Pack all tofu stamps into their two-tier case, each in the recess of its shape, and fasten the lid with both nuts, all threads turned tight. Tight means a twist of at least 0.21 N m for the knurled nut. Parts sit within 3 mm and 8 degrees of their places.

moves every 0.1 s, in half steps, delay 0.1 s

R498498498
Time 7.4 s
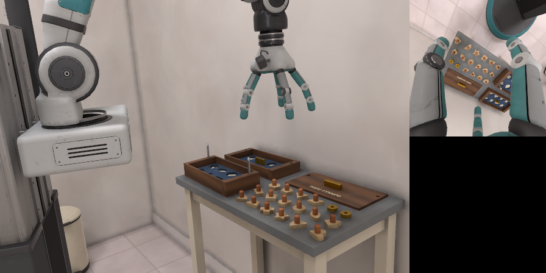C514 R538542472500600500478500598158t500410647i585472647m553573647r447573647l415472647e455425449

B504503500
B514510500
B523517500
B525520500
B519515500
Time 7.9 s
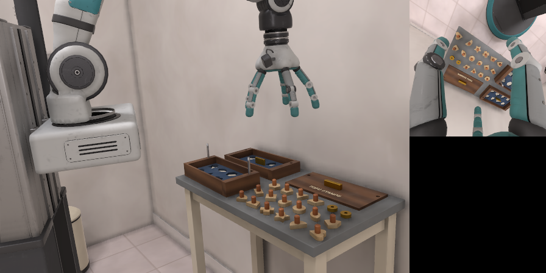C514 R545542480500600500479500598158t500410647i585472647m553573647r447573647l415472647e461425457

hold
hold
hold
hold
hold
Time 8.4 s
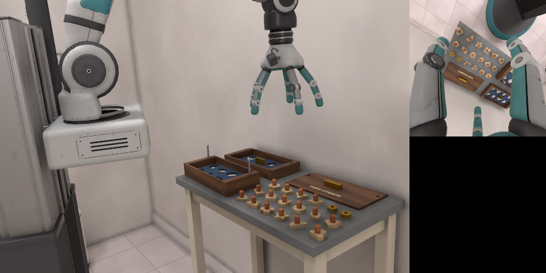C514 R546542481500600500479500598158t500410647i585472647m553573647r447573647l415472647e463425459

hold
hold
hold
Rt500503500i498501499m499499499r501498499l502501499
Rt500507501i491503502m495493502r505493502l509503502
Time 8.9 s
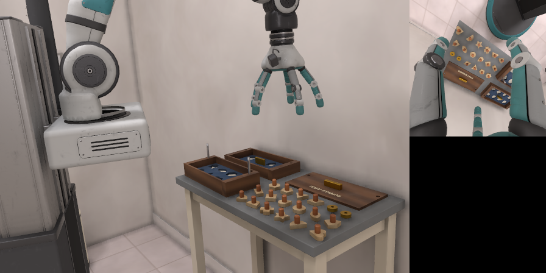C514 R546542482500600500479500598158t500411647i585472647m553572647r448572647l415472647e463425459

Rt500531507i481506505m489484505r511484505l519506505
Rt500531507i481506505m489484505r512484505l519506505
Rt500531504i481506503m488484503r512484503l519506503
Rt500531500i481506502m488484502r512484502l519506502
Rt500528498i481506501m488484501r512484501l519506501
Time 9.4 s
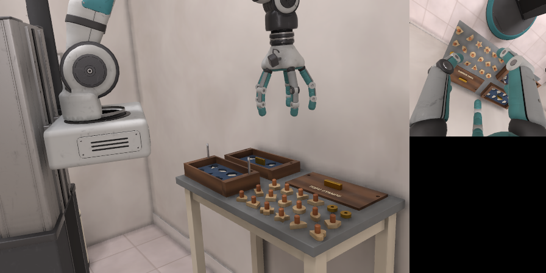C514 R546542482500600500479500598103t500451653i560480652m538552652r462552652l440480652e463425459

Rt500524496i481506500m488484500r511484500l519506500
Rt500515494i482506498m489484498r511484498l518506498
Rt500509495i482506497m489484497r511484497l518506497
Ri483506496m489485496r511485496l518506496
Rt500502499i485505497m490487497r510487497l515505497
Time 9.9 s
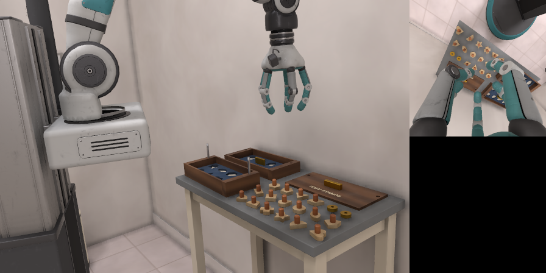C514 R546542482500600500479500598047t500477647i534489650m521529650r479528650l466489650e463425459

Ri488504497m492489497r508490497l512504497
hold
hold
R497498495
hold
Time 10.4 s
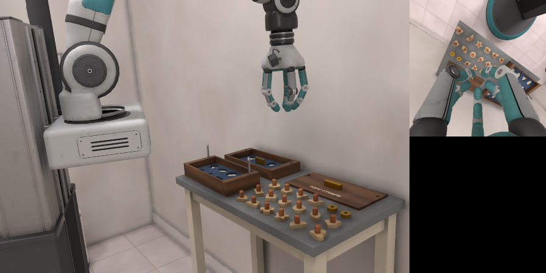C514 R546542482500600500479500598030t500478647i522493647m513518647r487519647l478493647e463425459

Ri499500500
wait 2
R500500492500502500500t500501500i499500500m499499500r501499500l501501500
R503510482500506500500
R508544467500514500500
R513580454500522500500l501500500
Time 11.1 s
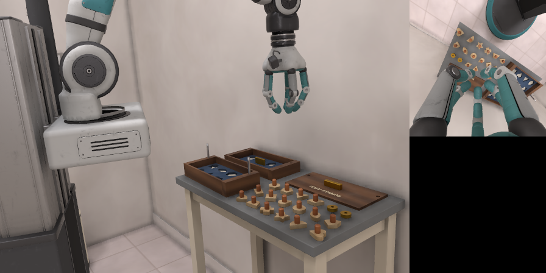C514 R547546478500600500484500599027t500478647i521493647m513517647r487518647l479494647e466426458

R516596448500526500500
R518598449500526500500
R518598449500526498500
R516596448500528498500
R516596448500528498500
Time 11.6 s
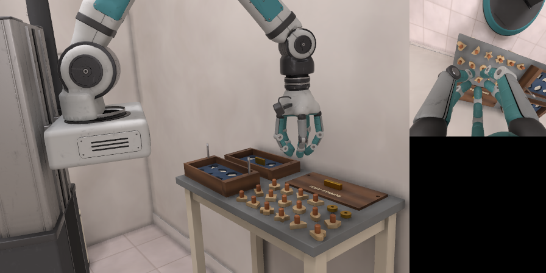C514 R552574464499600500509500600027t500478647i521493647m512517647r488518647l480493647e484436456

R516596448498526498500
R516596448498526498500
R516594450500526498500
R513586456500520500500
R511570463498512500500
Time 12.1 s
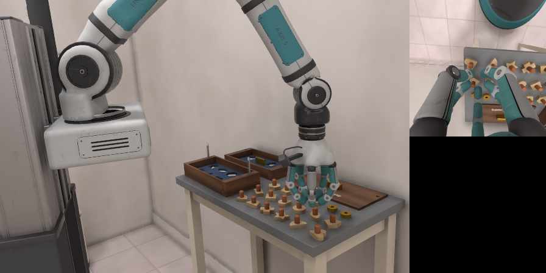C514 R556600451499600500531500595027t500478647i521493647m512517647r488518647l480493647e502451451

R506544479498506498500
R499520494
R498506500
hold
hold
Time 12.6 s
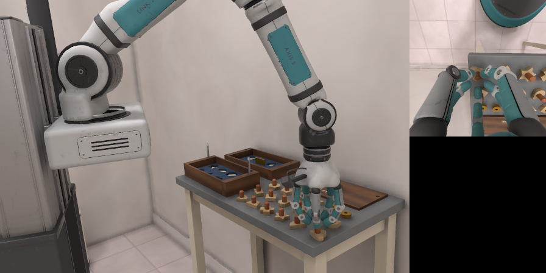C514 R557606449500600500534500594027t500478647i521493647m512517647r488518647l480493647e506456450

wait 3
R500498500
hold
R498498500
hold
hold
R500506500t500502500i498501500m499498500r501498500l502501500
R500514498t500506500i495502500m497496500r503496500l505502500
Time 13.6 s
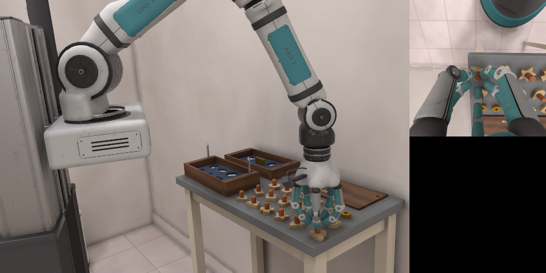C514 R557606449500600500534500594027t500478647i521493647m512517647r488518647l480493647e506456450

R498516498m497496500r503495500
R498514498t500506500i495502500m497496500r503495500l506502500
R498510500t500506500i494502500m497495500r503495500l506501500
R498506500t500506500i495502500m497495500r503495500l506501500
Rt500506499i494502499m496495499r504495499l506502499
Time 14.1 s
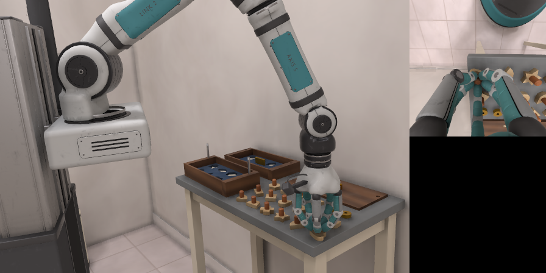C514 R558610449500600500534500594013t500487647i514495647m509512647r491512647l486496647e508459450

Rt500502499i497501499m498498499r502498499l502501499
Rt500505497i494502496m495494496r504495496l506502496
Rt500508495i489503493m493490493r507491493l511503493
Rt500511494i487504492m491488491r509488491l514504491
Rt500510494l513504492
R498486500500498500500
